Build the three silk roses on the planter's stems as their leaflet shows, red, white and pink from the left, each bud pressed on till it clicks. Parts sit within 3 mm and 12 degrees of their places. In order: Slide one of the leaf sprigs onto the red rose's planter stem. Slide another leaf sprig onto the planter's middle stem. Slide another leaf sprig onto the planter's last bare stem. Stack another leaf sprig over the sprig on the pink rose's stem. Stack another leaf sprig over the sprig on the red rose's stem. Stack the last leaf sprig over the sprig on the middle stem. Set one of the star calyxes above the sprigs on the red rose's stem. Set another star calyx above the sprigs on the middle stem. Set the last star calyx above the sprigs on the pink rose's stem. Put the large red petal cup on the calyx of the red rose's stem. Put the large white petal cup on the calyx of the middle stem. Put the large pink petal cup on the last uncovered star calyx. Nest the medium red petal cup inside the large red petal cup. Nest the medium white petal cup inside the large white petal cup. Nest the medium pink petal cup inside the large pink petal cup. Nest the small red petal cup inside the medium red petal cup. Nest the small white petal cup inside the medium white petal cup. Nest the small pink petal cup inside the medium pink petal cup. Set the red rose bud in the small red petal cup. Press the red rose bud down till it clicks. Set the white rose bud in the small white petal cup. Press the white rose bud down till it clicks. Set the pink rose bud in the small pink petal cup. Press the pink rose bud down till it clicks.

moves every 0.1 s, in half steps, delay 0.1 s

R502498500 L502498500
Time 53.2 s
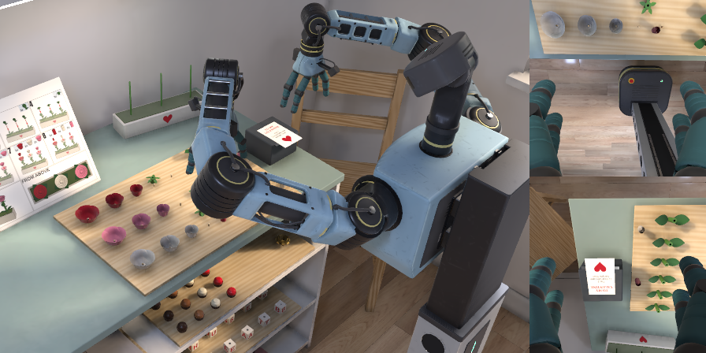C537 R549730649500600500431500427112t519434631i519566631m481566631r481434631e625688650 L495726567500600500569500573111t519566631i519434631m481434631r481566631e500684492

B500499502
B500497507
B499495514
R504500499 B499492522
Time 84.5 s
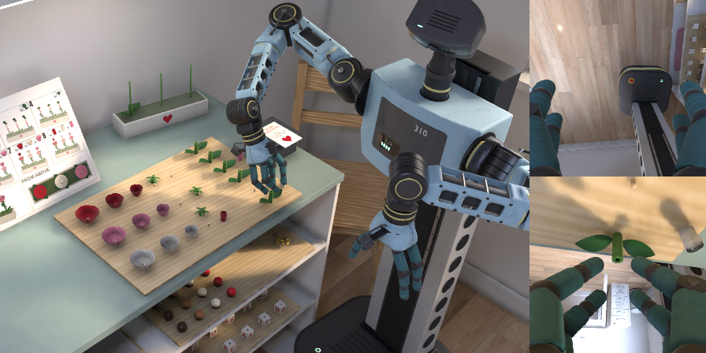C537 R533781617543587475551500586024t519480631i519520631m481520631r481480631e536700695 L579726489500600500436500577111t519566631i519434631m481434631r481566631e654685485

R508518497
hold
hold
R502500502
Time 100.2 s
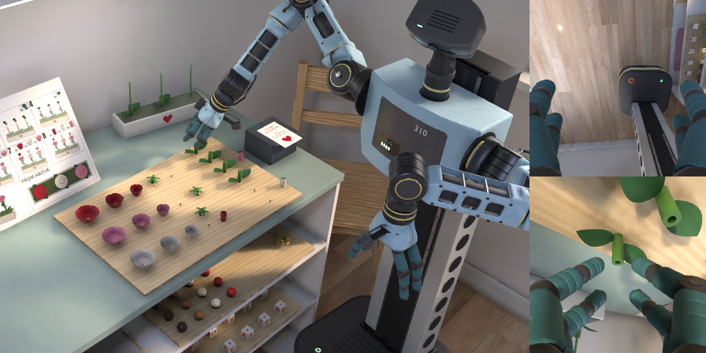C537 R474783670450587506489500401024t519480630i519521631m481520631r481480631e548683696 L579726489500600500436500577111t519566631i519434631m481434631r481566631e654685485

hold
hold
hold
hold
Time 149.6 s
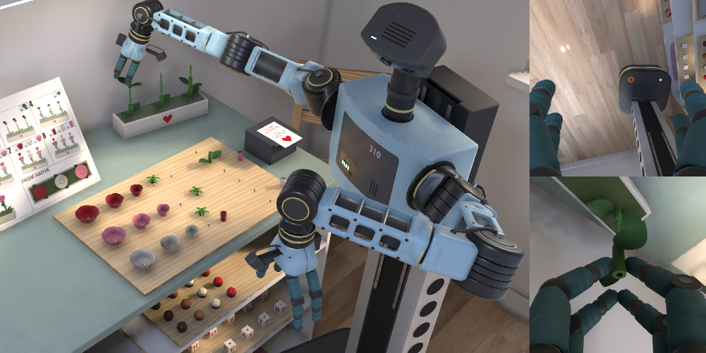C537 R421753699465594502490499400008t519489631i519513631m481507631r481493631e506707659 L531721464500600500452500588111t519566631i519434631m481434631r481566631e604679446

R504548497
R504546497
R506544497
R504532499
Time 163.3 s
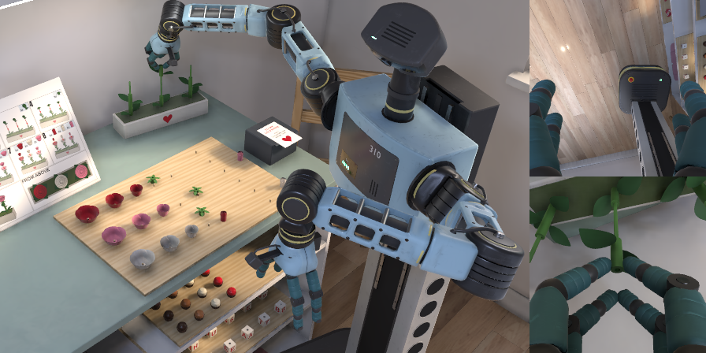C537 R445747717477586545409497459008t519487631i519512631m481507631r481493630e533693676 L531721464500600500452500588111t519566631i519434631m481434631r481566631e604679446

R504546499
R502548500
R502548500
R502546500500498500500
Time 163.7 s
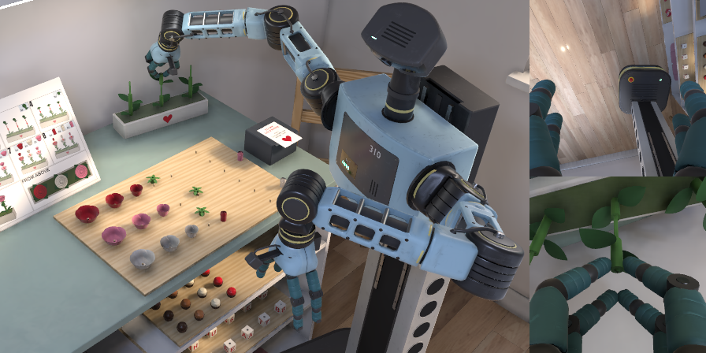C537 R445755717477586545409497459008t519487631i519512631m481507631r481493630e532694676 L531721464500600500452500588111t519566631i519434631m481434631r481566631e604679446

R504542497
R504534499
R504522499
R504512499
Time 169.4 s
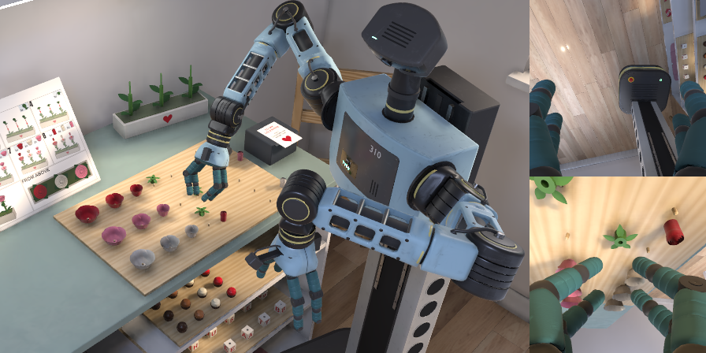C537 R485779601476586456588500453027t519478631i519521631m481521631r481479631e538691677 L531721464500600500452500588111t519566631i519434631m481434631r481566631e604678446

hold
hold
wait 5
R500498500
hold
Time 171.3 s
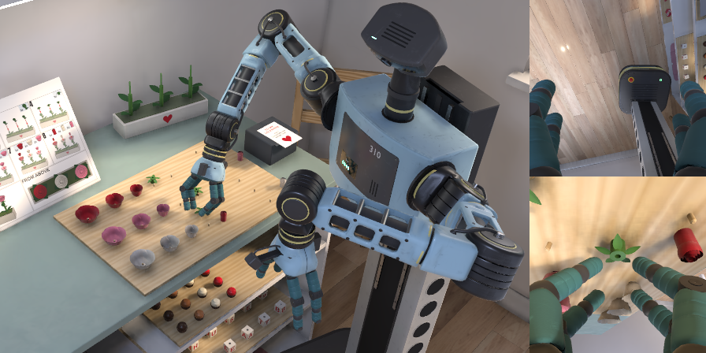C537 R483788596477587455589500455027t519478631i519521631m481521631r481479631e529698675 L531721464500600500452500588111t519566631i519434631m481434631r481566631e604679446

hold
hold
hold
hold
Rt500505500i500495500m500496500r500504500
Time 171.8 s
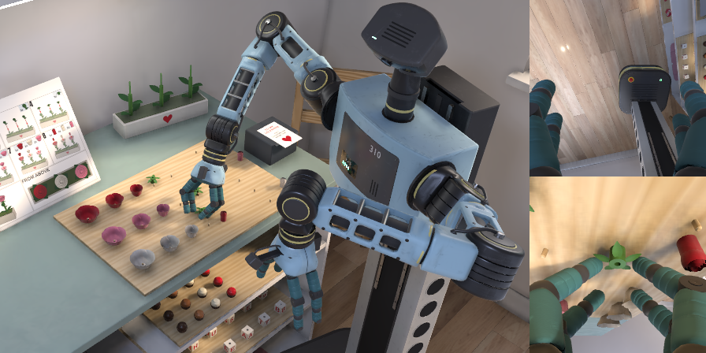C537 R483789596477586455589500455027t519478631i519521631m481521631r481479631e529698675 L531721464500600500452500588111t519566631i519434631m481434631r481566631e604678446

hold
Rt500505500i500495500m500496500r500504500
Ri500498500m500496500r500504500
Rt500500499i500500499m500496501r500504501
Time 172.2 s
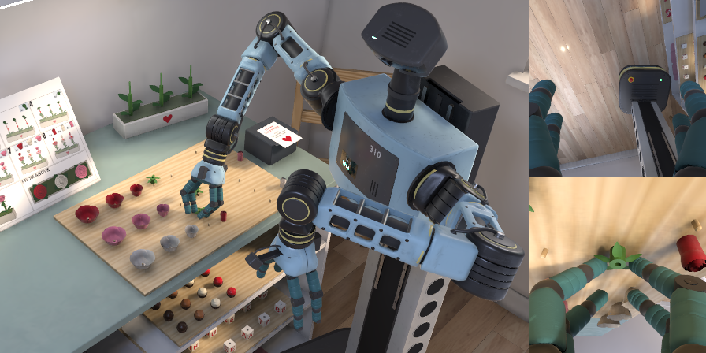C537 R483789596477587455589500455019t519483631i519518631m481517631r481482631e529698675 L531721464500600500452500588111t519566631i519434631m481434631r481566631e604678446

Rt500499500m500496501r500504501
Rm500495500r500504500
Rm500494500r500506500
Ri500501501m500494500r500506500
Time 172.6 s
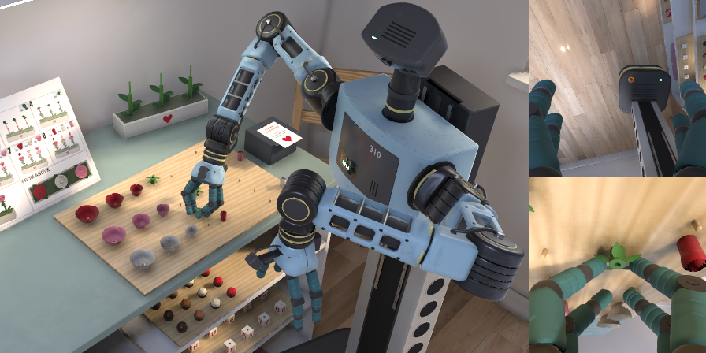C537 R483789596477587455589500455020t519482631i519518631m481511631r481488631e529698675 L531721464500600500452500588111t519566631i519434631m481434631r481566631e604678446

Rm500494500r500505500
Rm500495500r500506500
Rt500502499i500498499m500498499r500502499
Rt500503499i500497499
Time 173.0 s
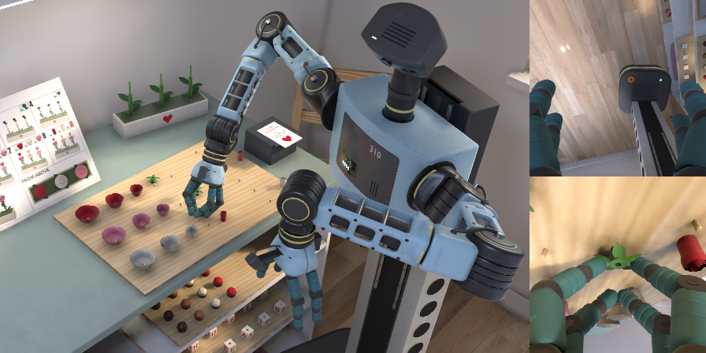C537 R483789596477587455589500455021t519482631i519519631m481507632r481493632e529698675 L531721464500600500452500588111t519566631i519434631m481434631r481566631e604678446

Rt500505500i500494500m500497500r500503500
Rt500501500i500498500m500497499r500503499
hold
hold
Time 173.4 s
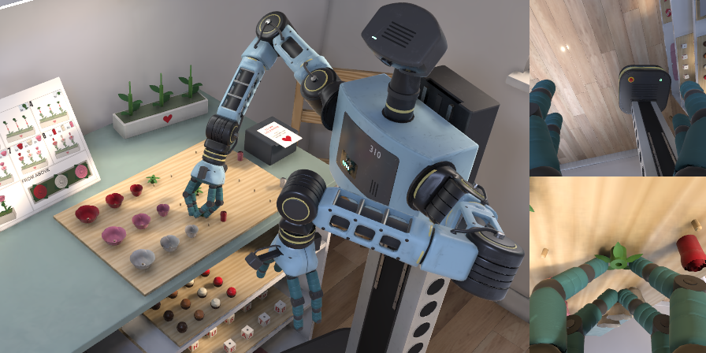C537 R483789596477587455589500455019t519483631i519518632m481507632r481493632e529698675 L531721464500600500452500588111t519566631i519434631m481434631r481566631e604678446

hold
hold
R502492500
R502482500
R498466502500502500500
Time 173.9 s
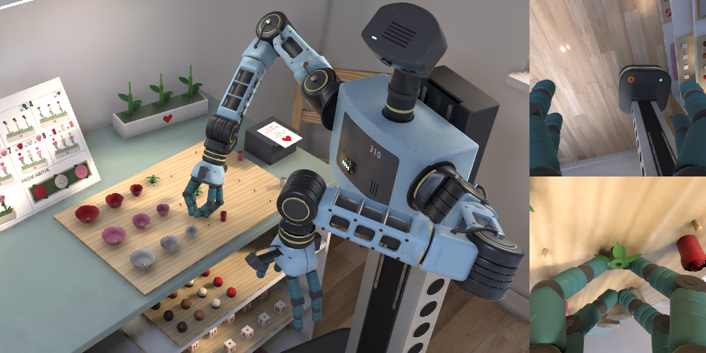C537 R483789596477587455589500455019t519483631i519518632m481506631r481493631e529698675 L531721464500600500452500588111t519566631i519434631m481434631r481566631e604679446

R491450507500506500500
R477438520500516500500
R461432534500526500500
R443432549500536500500e538484512
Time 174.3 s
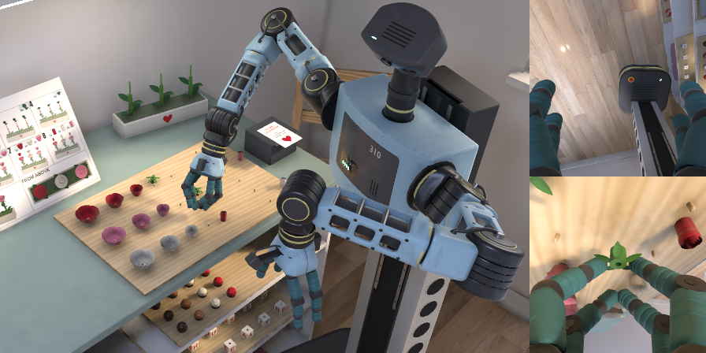C537 R481781598475587457586500450019t519483631i519518632m481506631r481493631e534694676 L531721464500600500452500588111t519566631i519434631m481434631r481566631e604678446

R428434559498542500500
R419440567498546500500
R416444573498548500500
R416446577500548502500
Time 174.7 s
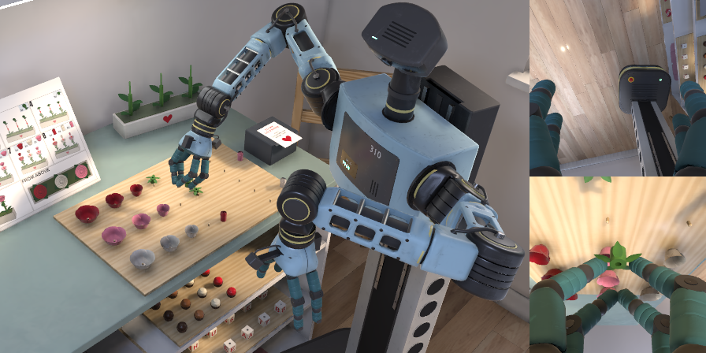C537 R470771607467587462574500433019t519483631i519518632m481506631r481493631e538693677 L531721464500600500452500588111t519566631i519434631m481434631r481566631e604678446

R419448581500548502500
R424450586500548502500
R428452590500548500500
R433454595500548502500
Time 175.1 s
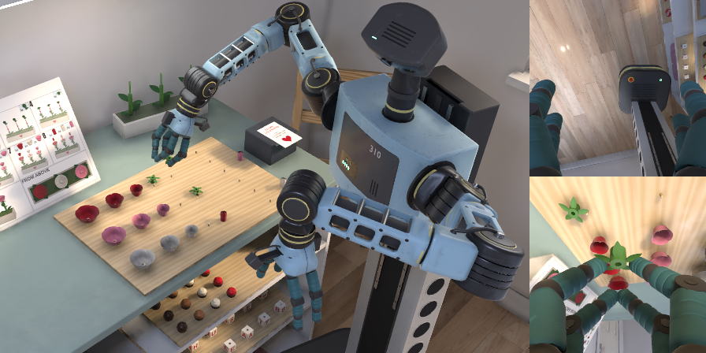C537 R456763621458586473553499415019t519483631i519518632m481506631r481493631e539692678 L531721464500600500452500588111t519566631i519434631m481434631r481566631e604678446

R438454598500550502500e496504499
R443458604502550502500e498506500
R447458605502550502500
R451462608502548500500
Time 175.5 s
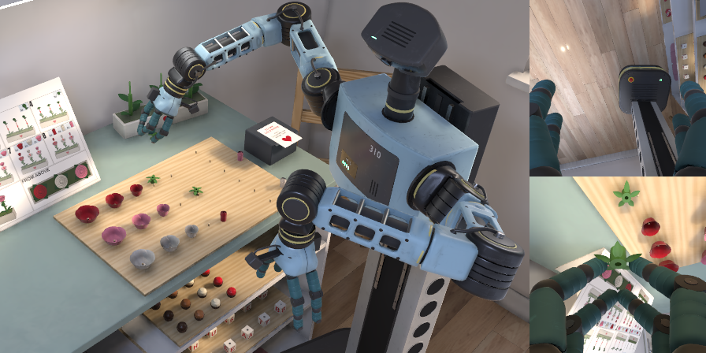C537 R444755640451586487525499403019t519483631i519518632m481506631r481493631e539692678 L531721464500600500452500588111t519566631i519434631m481434631r481566631e604679446

R454462610500548500500
R458466613500548500500
R461468615502548502500
R463470617502550502500
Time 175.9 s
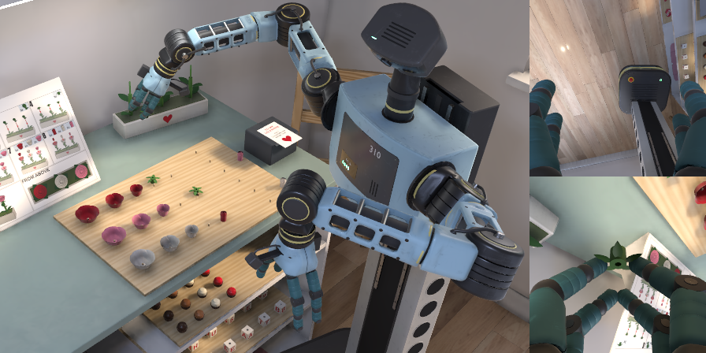C537 R437749656450587499501499400019t519483631i519518632m481506631r481493631e538692677 L531721464500600500452500588111t519566631i519434631m481434631r481566631e604679446

R465472616502550502500
R465476616502550502500
R465480616502548502500
R461484615502548502500
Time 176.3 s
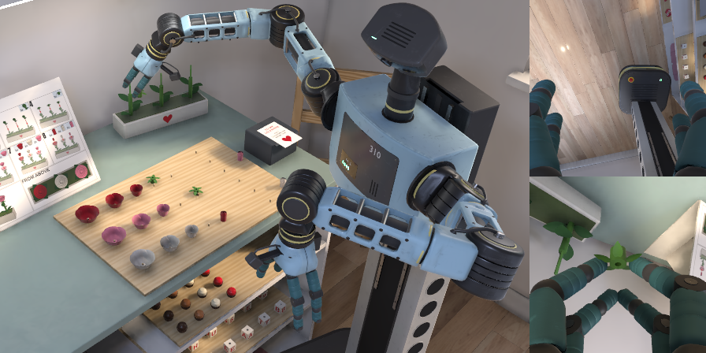C537 R431745676452587513473499404019t519483631i519518632m481506631r481493631e534693676 L531721464500600500452500588111t519566631i519434631m481434631r481566631e604679446

R460490611502546502500
R464502594502540502500
R472512573502532500500
R482516545502522500500
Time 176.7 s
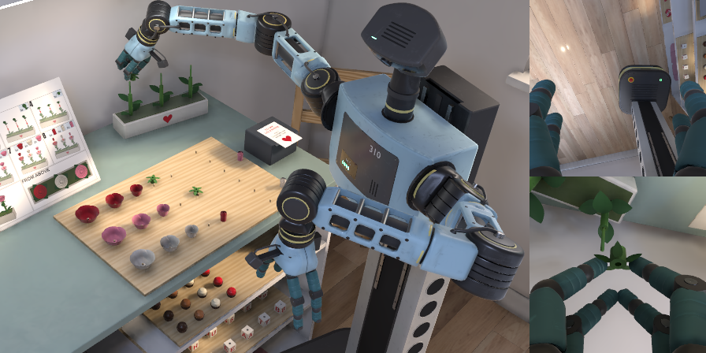C537 R424743695457587524449499414019t519483631i519518632m481506631r481493631e524698673 L531721464500600500452500588111t519566631i519434631m481434631r481566631e604679446

R491514524
R499508508504506501500
R502504502
hold
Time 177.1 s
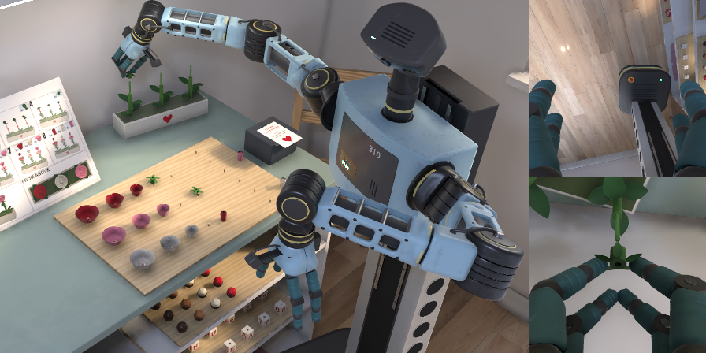C537 R422745701459587529441499419019t519483631i519518632m481506631r481493631e519702670 L531721464500600500452500588111t519566631i519434631m481434631r481566631e604679446

hold
R502498500
hold
R502500500
R502502500
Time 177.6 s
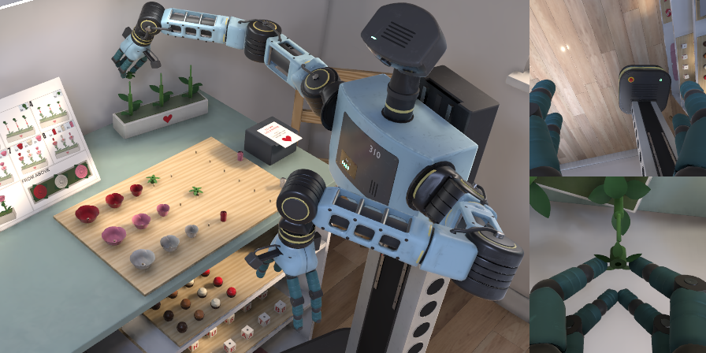C537 R422746701459586530441500419019t519483631i519518632m481506631r481493631e519702670 L531721464500600500452500588111t519566631i519434631m481434631r481566631e604679446

R502508498498500498500
R500512498497500496500
R500516498
R500514500
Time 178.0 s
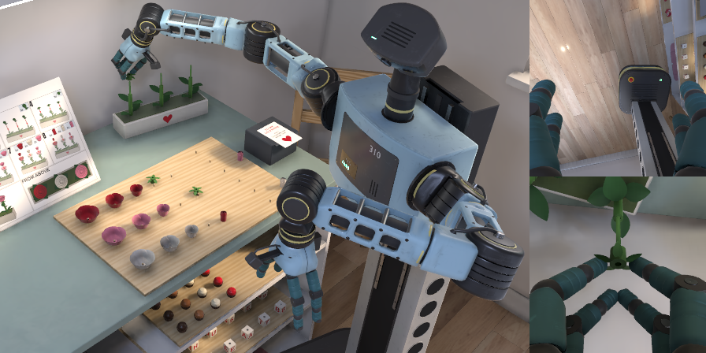C537 R421747701460587529441500420019t519483631i519518632m481506631r481493631e519702669 L531721464500600500452500588111t519566631i519434631m481434631r481566631e604679446

R502512500
R504508499
hold
hold
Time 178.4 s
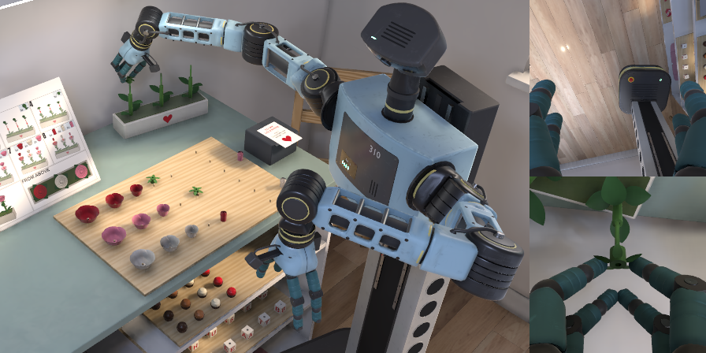C537 R421750701461587529441500419019t519483631i519518632m481506631r481493631e518703669 L531721464500600500452500588111t519566631i519434631m481434631r481566631e604679446

hold
hold
hold
hold
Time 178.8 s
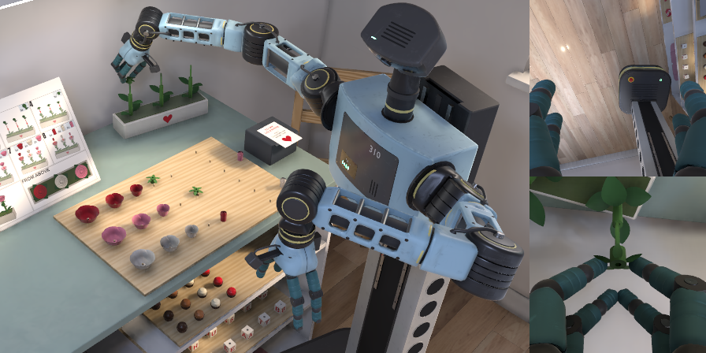C537 R421750701461587529441500419019t519483631i519518632m481506631r481493631e518703669 L531721464500600500452500588111t519566631i519434631m481434631r481566631e604679446

R506498499
hold
hold
hold
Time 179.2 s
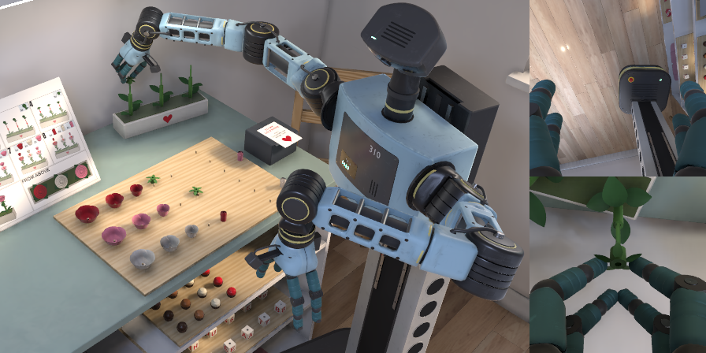C537 R421750701461587529441500419019t519483631i519518632m481506631r481493631e518703669 L531721464500600500452500588111t519566631i519434631m481434631r481566631e604679446

R502502498i500498499
R502508498
R502520500
R504528499
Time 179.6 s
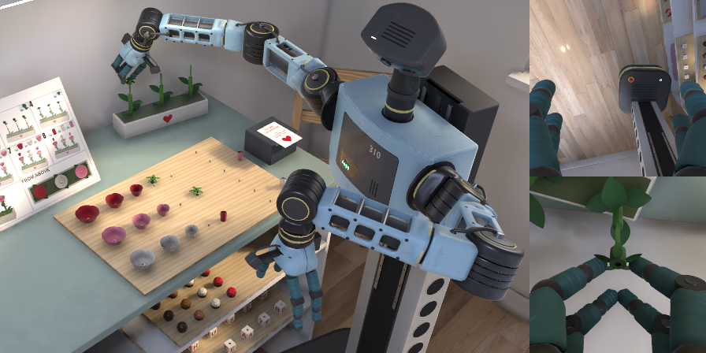C537 R421751701461587529441500419019t519483631i519518631m481506631r481493631e518703669 L531721464500600500452500588111t519566631i519434631m481434631r481566631e604679446

R504536499
R504536499
R504530499
R504522499
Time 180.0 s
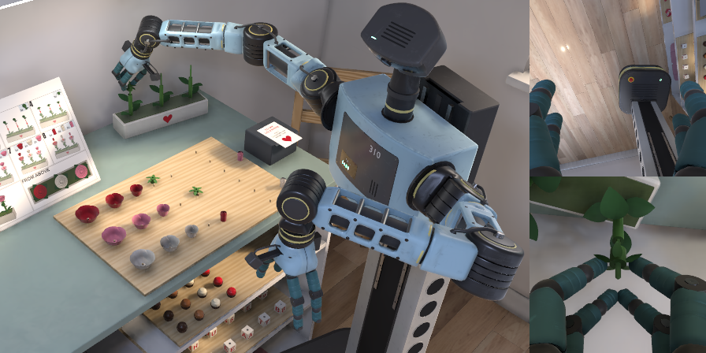C537 R421758701461587529441500419019t519483631i519518631m481506631r481493631e518704669 L531721464500600500452500588111t519566631i519434631m481434631r481566631e604679446

hold
hold
hold
hold
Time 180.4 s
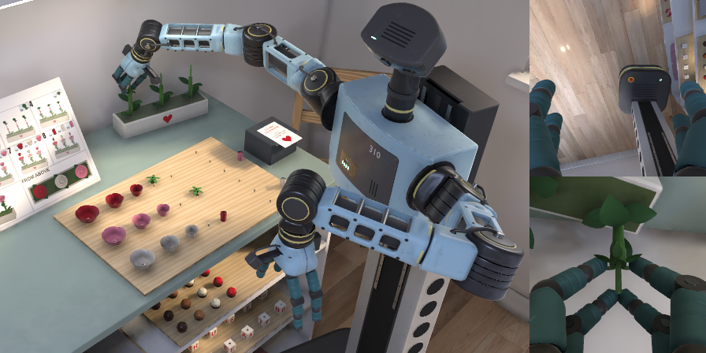C537 R421759701461587529441500419019t519483631i519518631m481507632r481493631e518704669 L531721464500600500452500588111t519566631i519434631m481434631r481566631e604679446

Rt500501500i500499500m500499500r500501500
Rt500499500i500499500m500499500r500499500
Rt500498500i500502500m500502500r500498500
Rt500495500i500504500m500504500r500496500
Rt500493500i500508500m500513500r500487500
Rt500498500i500505500m500514500
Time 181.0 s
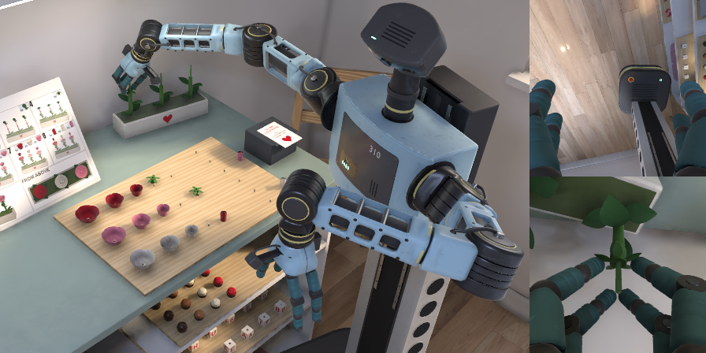C537 R421759701461587529441500419028t519478631i519522631m481511632r481488632e518704669 L531721464500600500452500588111t519566631i519434631m481434631r481566631e604679446

Ri500499500
Ri500497500
hold
hold
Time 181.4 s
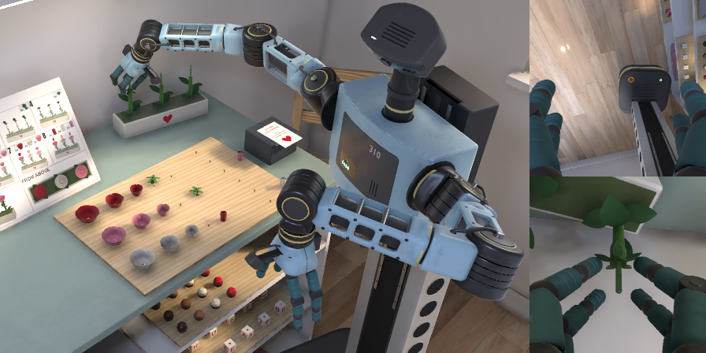C537 R421759701461587529441500419027t519478631i519522631m481522632r481479632e518704669 L531721464500600500452500588111t519566631i519434631m481434631r481566631e604679446

R502482498
R504464497
R507440493500496500500
R514428486500490500500
R524434470500478500500
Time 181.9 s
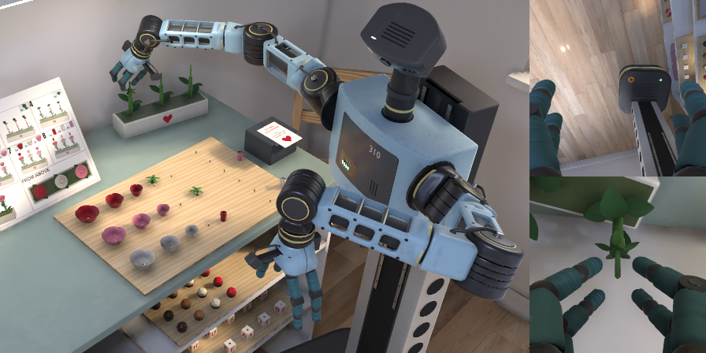C537 R422755701461587529441500419027t519478631i519521631m481522632r481479632e519703669 L531721464500600500452500588111t519566631i519434631m481434631r481566631e604679446

R536454458500468502500e555466530
R544478445500458500500
R549494438498452500500
R553504435498450498500
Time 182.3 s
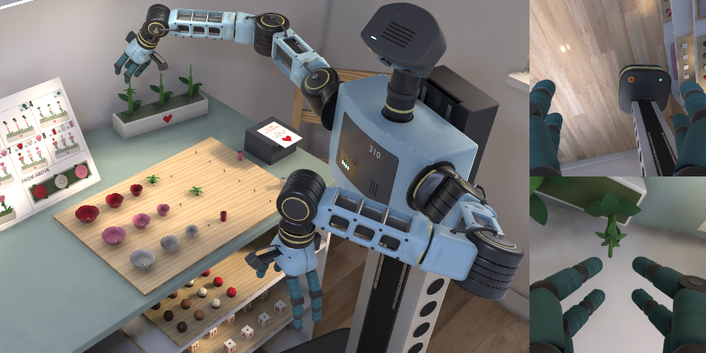C537 R427746693455587522457501410027t519478631i519521631m481522632r481479632e529696675 L531721464500600500452500588111t519566631i519434631m481434631r481566631e604679446

R553510435498450498500
R555512435498450498500
R555514433498450500500
R553516433498450500500
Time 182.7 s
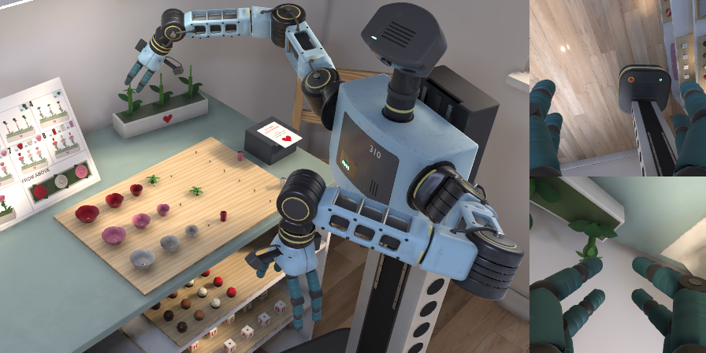C537 R434747684452587510481501402027t519478631i519521631m481522632r481479632e537692677 L531721464500600500452500588111t519566631i519434631m481434631r481566631e604679446

R553516435498448500500
R553518435498448498500
R553520435498448498500e538508509
R553520435498450498500
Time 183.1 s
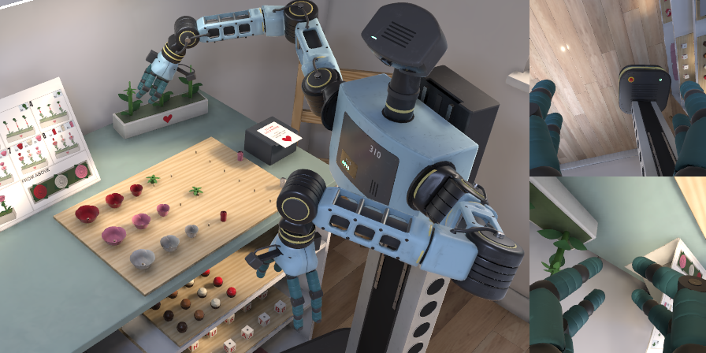C537 R442750673450587496510501400027t519478631i519521631m481522632r481479632e545690679 L531721464500600500452500588111t519566631i519434631m481434631r481566631e604679446

R553522435498450500500
R553522435500450500500
R551524436500448500500
R551524438498448500500
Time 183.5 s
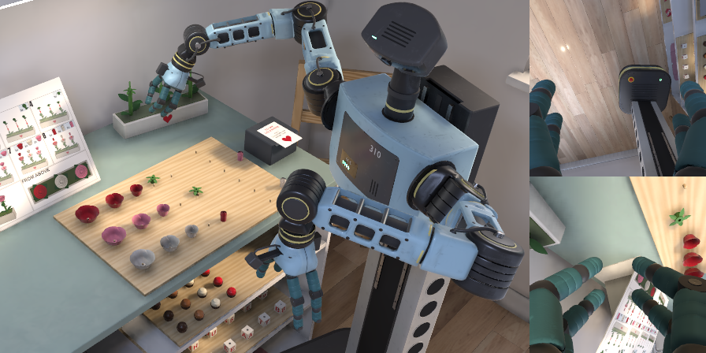C537 R450754662454587482537501407027t519478631i519521631m481522632r481479632e550691680 L531721464500600500452500588111t519566631i519434631m481434631r481566631e604678446

R551526438498448498500
R554528439498450498500
R554528439500450500500e509518503
R552530440500450500500
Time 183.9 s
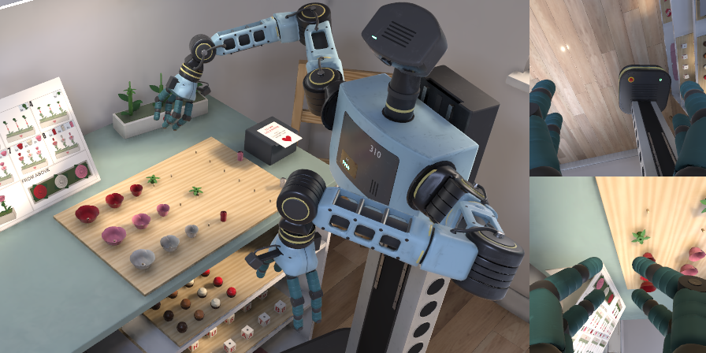C537 R458758651461587469563500422027t519478631i519521631m481522632r481479632e553692680 L531721464500600500452500588111t519566631i519434631m481434631r481566631e604678446

R552530440498450500500
R552532442498450498500
R550532442498450498500
R550536444500450500500
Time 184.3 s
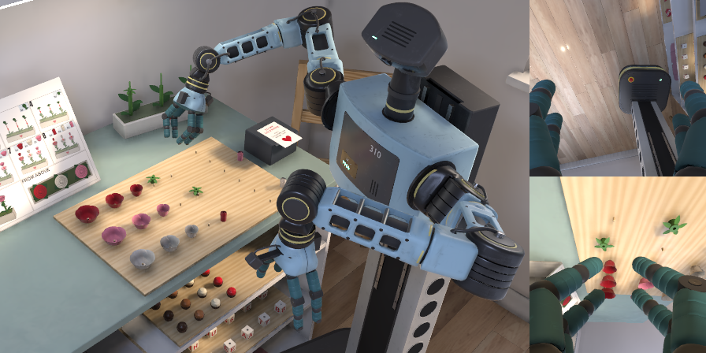C537 R468764639473587458584500446027t519478631i519521631m481522632r481479632e554695680 L531721464500600500452500588111t519566631i519434631m481434631r481566631e604678446

R549538446500450500500
R549542448500450500500
R546544453500452500500
R538548460498458500500e471518498
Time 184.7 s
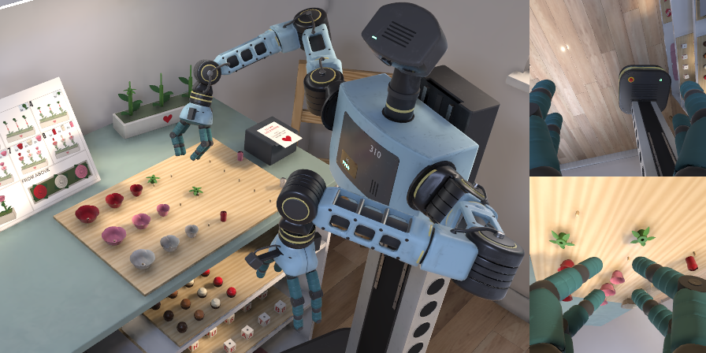C537 R475770631484587453595500469027t519478631i519521631m481522632r481479632e552696680 L531721464500600500452500588111t519566631i519434631m481434631r481566631e604678446

R530548469500466500500e471518498
R519540481500476500500
R513530490
R508518497
